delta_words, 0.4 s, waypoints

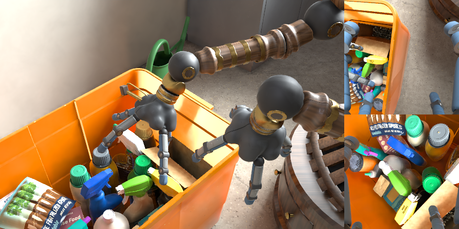R -111 831 755, -49 82 -29, 70 57 42, 195, tips 0 -110 179, 143 0 160, 0 107 180, -146 0 157. L 164 715 634, -9 93 35, 99 5 12, 195, tips 0 110 179, 110 0 179, 0 -110 179, -110 0 179. Camera 1187, 0 68 74, 100 1 0

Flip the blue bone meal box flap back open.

R right 26 up 86 away 22 tipaway 0t500500500i504500496m500503499r499500499 L right 0 tipaway 0
